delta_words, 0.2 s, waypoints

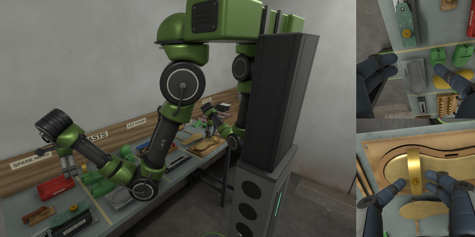R 236 613 1177, -1 100 -2, -70 -2 -71, 32, tips 0 -25 145, 12 24 147, -12 24 147. L -419 435 558, 0 100 1, -53 0 85, 56, tips 0 37 135, 12 -36 136, -12 -36 136. Base. Camera 1504, -1 37 93, 100 2 0

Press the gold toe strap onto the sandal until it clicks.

R right 6 up 14 away 6 tipright 1 open 1t500500500i500500500m500500500 L right 0 close 1t500500500i500500500m500500500
